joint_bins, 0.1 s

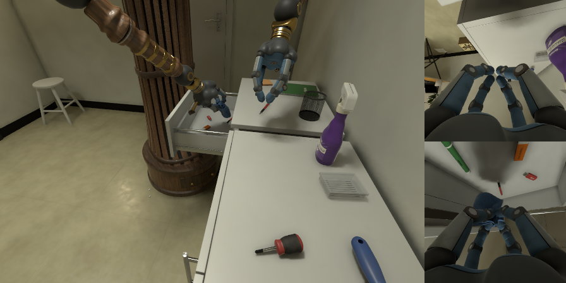R joints 31 84 -142 116 45 -3 -36, 407 52 761, -15 71 -69, -79 34 51, 6, tips 0 -13 178, 14 -1 179, -3 13 176, -19 2 179. L joints 31 97 -117 99 79 -23 -26, 776 -27 956, 35 -54 -77, 30 84 -46, 13, tips 0 16 179, 16 0 179, -1 -16 179, -17 0 179. Torso joints 353. Camera 1188 -504 1223, -67 45 -59, 56 83 -1

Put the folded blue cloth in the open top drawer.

126 122 127 121 127 129 128 0 128 128 128 128 128 128 128 128 128 128 128 128 128 128 128 128 128 128 128 17 128 128 128 128 128 128 128 128 128 128 128 128 128
